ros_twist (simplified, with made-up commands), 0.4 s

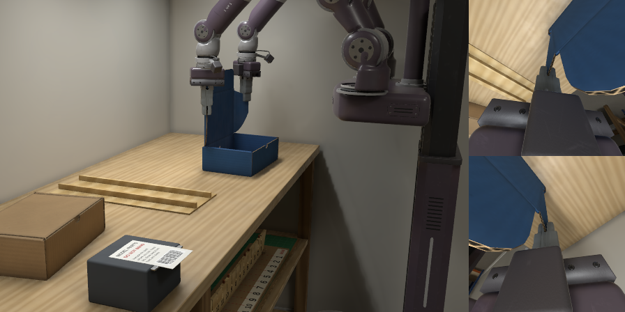R 479 -160 195, 1 0 -100, 82 -58 1, 3. L 502 154 194, 0 1 -100, -89 -46 -1, 3. Base. Camera -66 1654 447, 30 -93 -23, -95 -31 2

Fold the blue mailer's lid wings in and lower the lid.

right_twist: {linear: {x: -0.025, y: 0.021, z: -0.001}, angular: {x: -0.01, y: -0.04, z: -0.59}}
right_gripper: {position: 0.006}
left_twist: {linear: {x: -0.029, y: -0.018, z: -0.001}, angular: {x: 0.00, y: -0.02, z: 0.58}}
left_gripper: {position: 0.005}
cmd_vel: {linear: {x: 0.000, y: 0.000}, angular: {z: 0.000}}
